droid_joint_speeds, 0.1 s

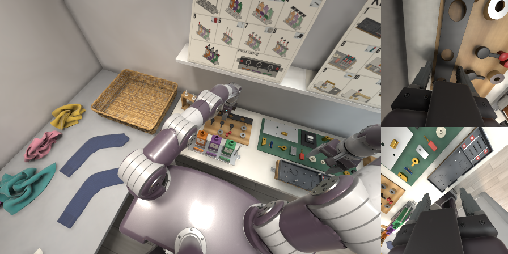R joints 33 22 18 104 1 36 -2, 376 -394 215, 0 1 -100, -53 -85 -1, 74. L joints -17 87 -1 38 -1 53 -70, 614 24 31, 5 0 -100, -100 -4 -5, 63. Torso joints 767. Base. Camera 6 23 827, 47 19 -86, 36 -93 0

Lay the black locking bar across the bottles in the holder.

[0.00, 0.00, 0.00, 0.00, 0.00, 0.00, 0.00, 0.22, 0.00, 0.00, 0.00, 0.00, 0.00, 0.00, 0.00, 0.33, 0.000, 0.000, 0.000, 0.00]
